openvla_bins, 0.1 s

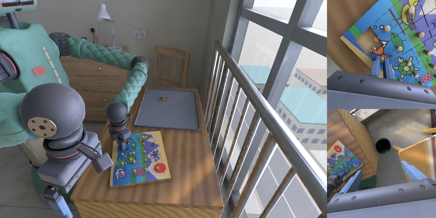R -176 174 407, -2 82 57, -26 54 -80, 110. L -207 186 909, -2 83 56, 77 37 -52, 10. Base. Camera 702, 2 -83 -56

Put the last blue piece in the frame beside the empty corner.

128 128 128 128 128 128 255 128 128 128 128 128 128 59 128 128 128
